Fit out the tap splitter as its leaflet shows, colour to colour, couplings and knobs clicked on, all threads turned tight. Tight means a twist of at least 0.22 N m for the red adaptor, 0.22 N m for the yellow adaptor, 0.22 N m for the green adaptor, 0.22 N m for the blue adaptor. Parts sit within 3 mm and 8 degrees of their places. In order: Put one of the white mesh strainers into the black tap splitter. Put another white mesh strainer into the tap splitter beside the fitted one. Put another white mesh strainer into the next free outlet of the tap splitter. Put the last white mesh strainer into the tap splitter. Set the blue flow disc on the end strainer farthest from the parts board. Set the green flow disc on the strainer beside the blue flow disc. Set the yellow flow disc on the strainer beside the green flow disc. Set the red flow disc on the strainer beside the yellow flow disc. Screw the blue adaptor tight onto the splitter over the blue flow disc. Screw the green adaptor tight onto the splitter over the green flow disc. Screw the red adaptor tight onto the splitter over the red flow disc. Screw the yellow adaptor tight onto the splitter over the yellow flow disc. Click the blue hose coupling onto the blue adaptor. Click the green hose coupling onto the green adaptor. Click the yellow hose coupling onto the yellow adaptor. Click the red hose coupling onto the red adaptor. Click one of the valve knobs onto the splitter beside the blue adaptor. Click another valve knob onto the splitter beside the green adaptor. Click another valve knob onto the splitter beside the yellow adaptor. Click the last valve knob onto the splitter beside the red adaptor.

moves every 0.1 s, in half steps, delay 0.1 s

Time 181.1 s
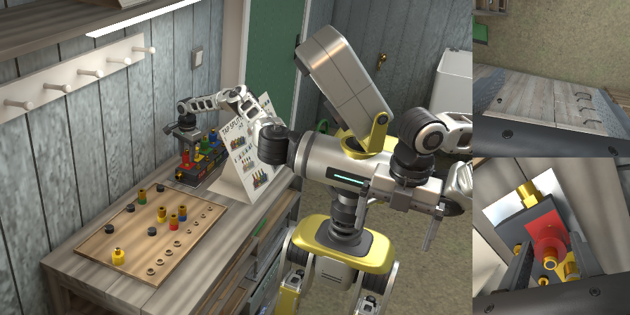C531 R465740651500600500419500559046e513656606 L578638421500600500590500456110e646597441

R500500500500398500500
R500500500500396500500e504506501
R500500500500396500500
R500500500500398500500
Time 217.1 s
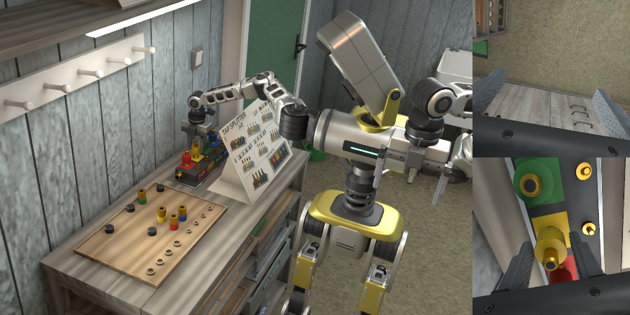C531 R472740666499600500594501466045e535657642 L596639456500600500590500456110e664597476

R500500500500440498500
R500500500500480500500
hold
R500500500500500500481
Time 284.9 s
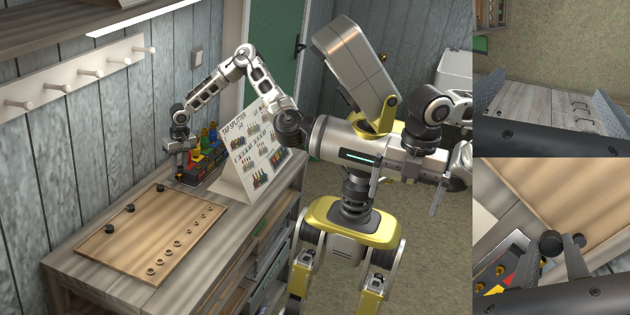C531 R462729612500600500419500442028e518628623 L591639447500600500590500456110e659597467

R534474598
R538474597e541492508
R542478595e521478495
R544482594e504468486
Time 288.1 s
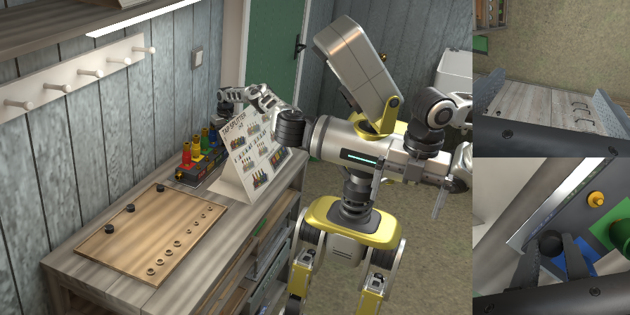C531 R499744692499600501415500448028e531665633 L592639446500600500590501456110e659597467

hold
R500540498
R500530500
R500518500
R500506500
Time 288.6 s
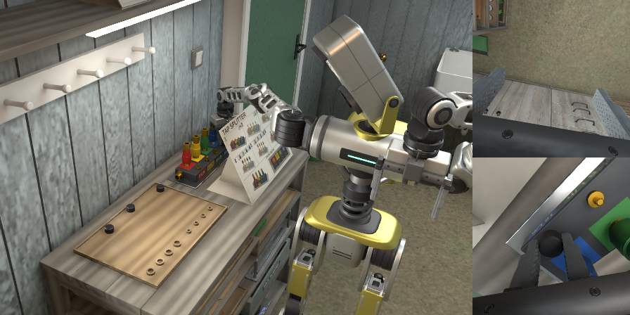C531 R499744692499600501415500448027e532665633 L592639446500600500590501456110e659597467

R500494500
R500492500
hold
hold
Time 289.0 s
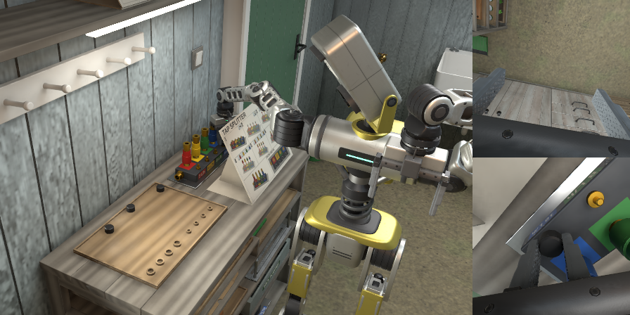C531 R499744692500600500415500448027e534663634 L591638447500600500590500456110e659597467

R500496500500500500514
R500500500
hold
hold
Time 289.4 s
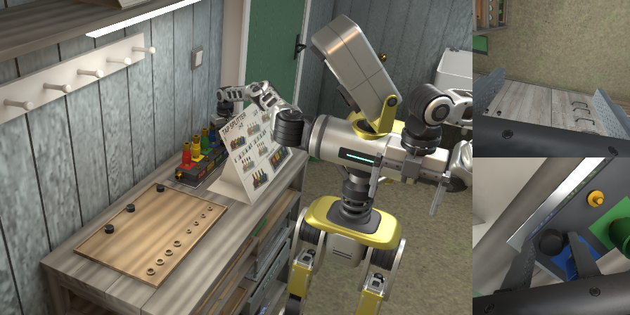C531 R499744692500600501415500448041e533663633 L591638447500600500590500456110e659597467

hold
hold
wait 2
R500476500
R500448500
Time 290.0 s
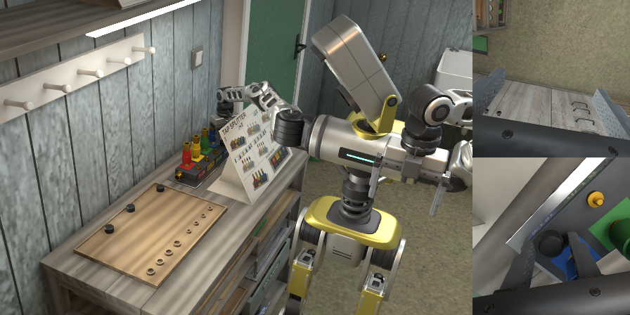C531 R499744692500600500415500448041e533663633 L591638447500600500590500456110e659597467

R502422500e506426501
R500406498e494410497
R493408491e493416493
R485426479498498500500e490428486
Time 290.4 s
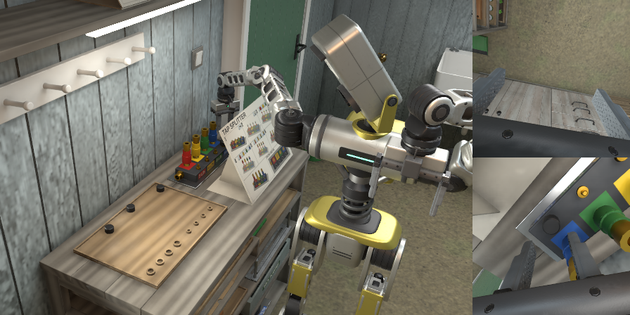C531 R499726692500600501415500448041e535648634 L591639447500600500590500456110e659597467

R468458459500482500500e490436484
R449488434500462500500e490446484
R437500420500444500500e488456484
R436504415500432500500e484466485
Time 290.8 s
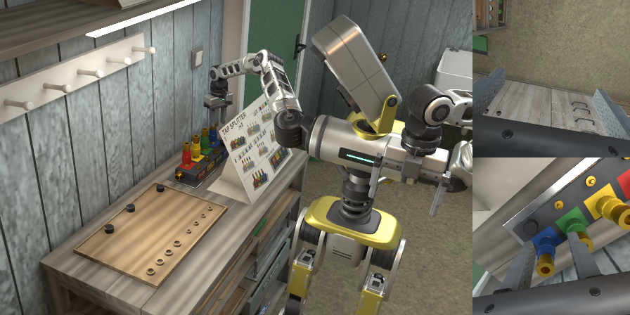C531 R493718683500600500423500436041e533634630 L591638447500600500590500456110e659597467

R436506413498422500500e484476487
R434506415498416500500e481486489
R434506417500412500500e477492490
R434506415500410500500e475496490
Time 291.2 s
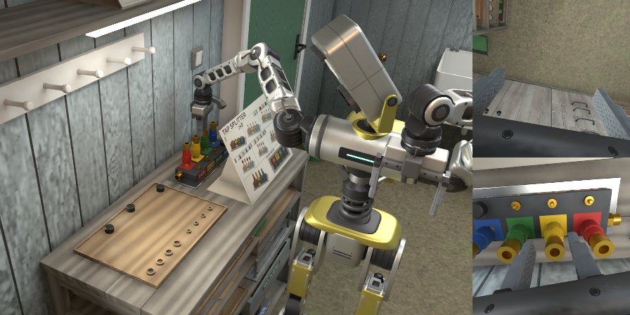C531 R478719664500600500470500404041e529628627 L591638447500600500590500456110e659597467

R436506415500410500500e473502492
R436508415498410500500e469510493
R439524420498418500500e462520494
R443542425500428500500e455530493
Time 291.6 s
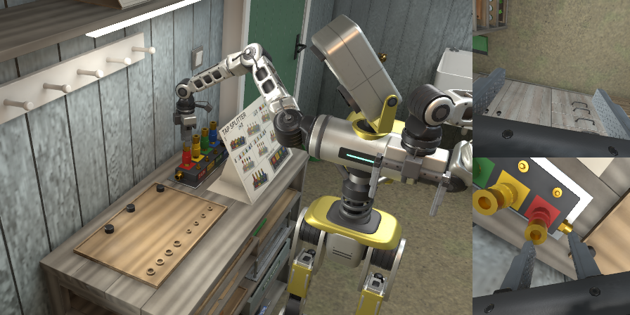C531 R462721643500600500545500411041e522628625 L591638447500600500590500456110e659597467

R446558429500438500500e449540490
R449566434500446502500e445546488
R451570438500454502500
R452568440500464500500
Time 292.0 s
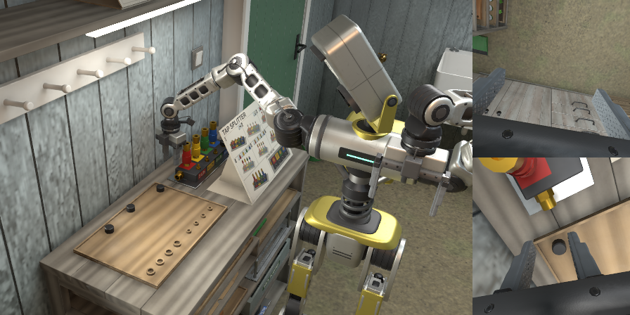C531 R451734628500600500580500441041e511636623 L591639447500600500590500456110e659597467

R461554450500480500500
R471538463
R487520482
R497506493500500500500
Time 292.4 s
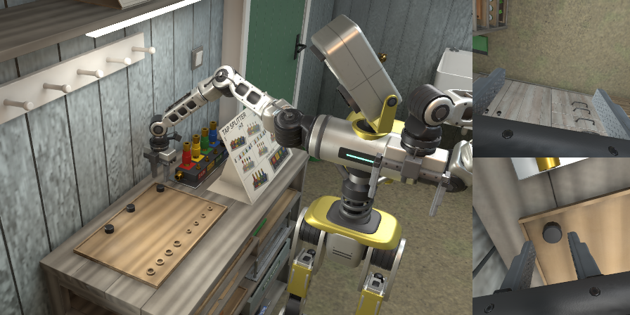C531 R443745618500600500588500452041e501645618 L591638447500600500590500456110e659597467

hold
hold
R500522502
R502540502
R500540498
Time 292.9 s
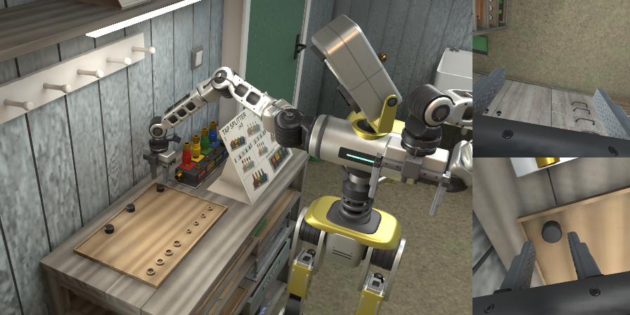C531 R443747618500600500588500452041e499647617 L591639447500600500590500456110e659597467

R500530500
R500520500
R500512500
hold
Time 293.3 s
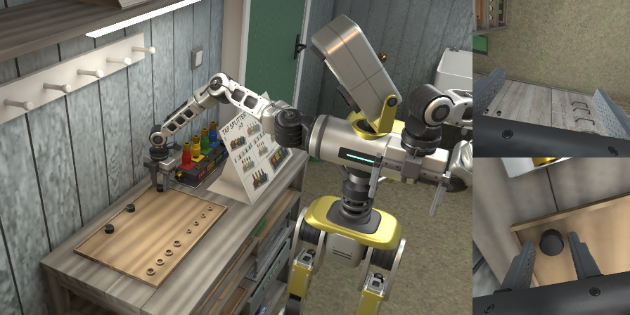C531 R443754618500600500588500452041e497651615 L591638447500600500590500456110e659597467

hold
R500500500500500500474
hold
hold
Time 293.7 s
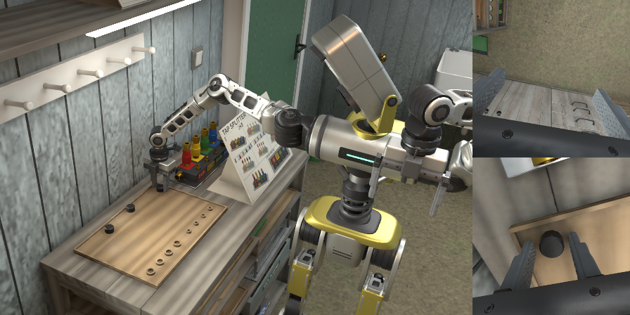C531 R443755618500600500588500452036e497651615 L591639447500600500590500456110e659597467

hold
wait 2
R502478500
R504452503
R514432516500504500500
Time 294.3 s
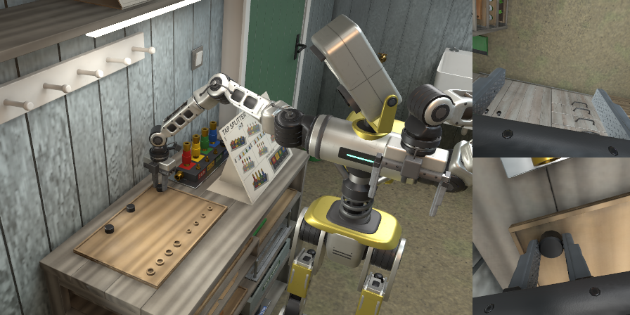C531 R443753617500600500588500452029e497650616 L591639447500600500590500456110e659597467

R525424532500512500500
R537424546500532500500
R546428556500548500500
R551432560498560500500
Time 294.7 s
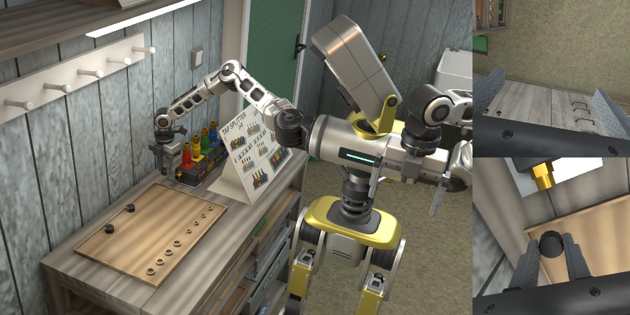C531 R449737624500600501581500441029e507640621 L591639447500600500590500456110e659597467

R551434560498570500500e551446508
R553440563500580500500
R557452567500588500500
R562472574500598500500
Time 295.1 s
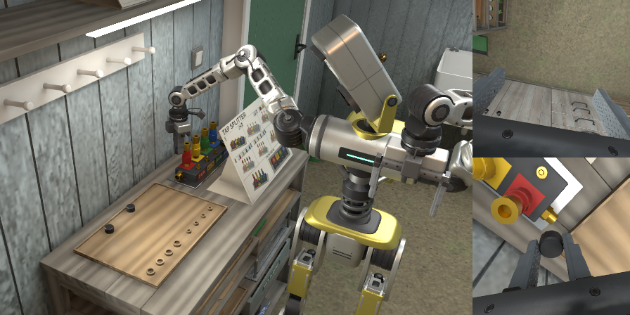C531 R458724636500600500548500412029e519628624 L591638447500600500590500456110e659597467

R565490579500606500500
R565498581500606500500e522492503
R565502581500602500500e516498504
R565510579500592500500e515510510
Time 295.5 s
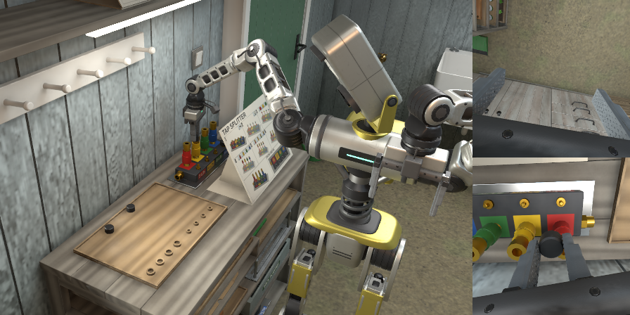C531 R474719654500600500465500406029e527624625 L591639447500600500590500456110e659597467

R562524574500578500500
R551548562500556498500
R541568549500534498500
R529568535502516500500
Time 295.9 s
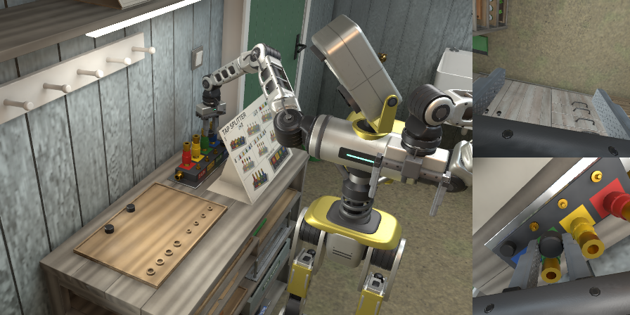C531 R486722669500600500421500439029e530630628 L591638447500600500590500456110e659597467

R519552523e516548517
R510526512
hold
R500500500
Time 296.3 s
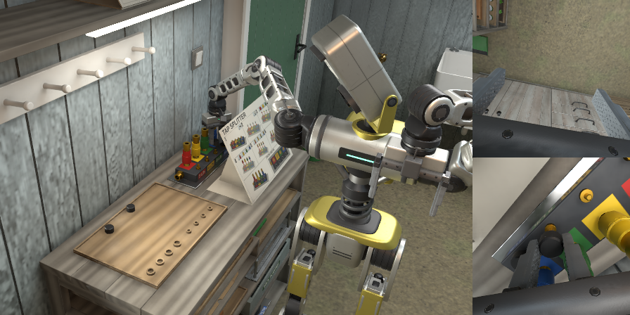C531 R492736676500600500414500448029e532640632 L591639447500600500590500456110e659597467

hold
R500502500
R500514500
R500528500
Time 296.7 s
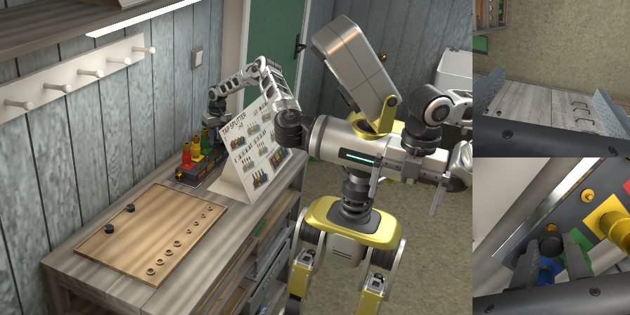C531 R492736676500600500415500448029e532640632 L591639447500600500590500456110e659597467

R498530500
R500524500
R500522498
R500522500
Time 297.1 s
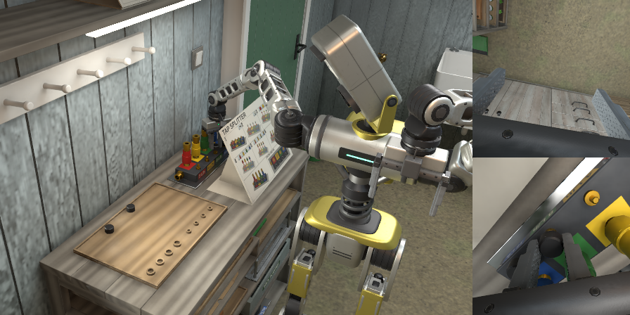C531 R492742676500600500415500448029e531644632 L591638447500600500590500456110e659597467

R500524500
R500524500
R500532500
R500542500e505534505
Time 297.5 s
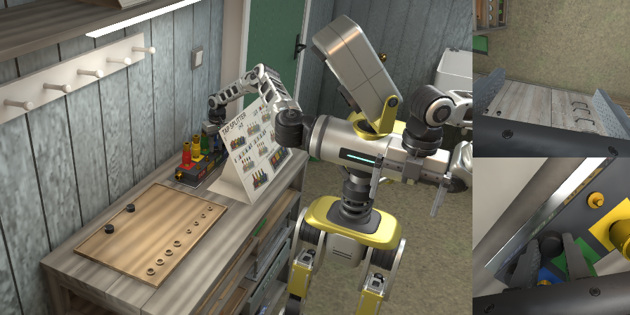C531 R492744676500600500414500448029e531647633 L591639446500600500590500456110e659597467

hold
hold
R500542500
hold
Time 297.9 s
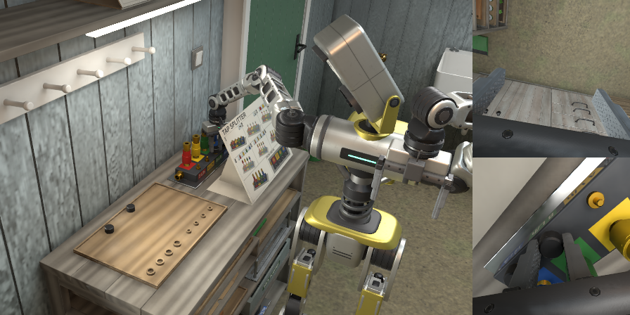C531 R492744676499600501414500448029e532649633 L592639446499600500590501456110e659597467

R500538500
R500528500
R500516500
R500504500498500498500
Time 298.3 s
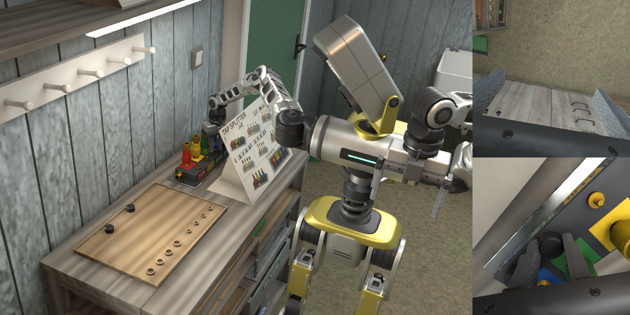C531 R492745676499600501414500448029e532649633 L591639446500600500590500456110e659597467

R500494500
R500492500
hold
hold
